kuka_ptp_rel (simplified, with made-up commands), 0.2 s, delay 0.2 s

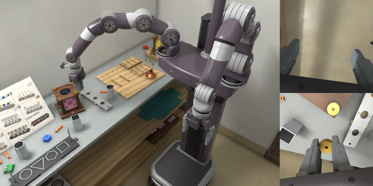R joints 42 58 19 60 0 44 -160, 438 -532 216, 0 0 -100, -89 -46 0, 22. L joints 3 12 30 109 0 29 -3, 389 207 332, 0 0 -100, 0 100 0, 94. Torso joints 902. Base. Camera 1021 464 1108, -57 -51 -65, -66 75 -1

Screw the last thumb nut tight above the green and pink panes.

R: PTP_REL {A1 -0.05, A2 1.00, A3 -0.51, A4 -1.00, A5 -0.03, A6 0.68, A7 0.07}
R: GRIP(0.2)
L: PTP_REL {A1 -0.35, A2 0.49, A3 -0.14, A4 -0.55, A5 -0.19, A6 0.32, A7 0.52}
SET_base({forward 18.9, left -16.2, turn_left 0.07})
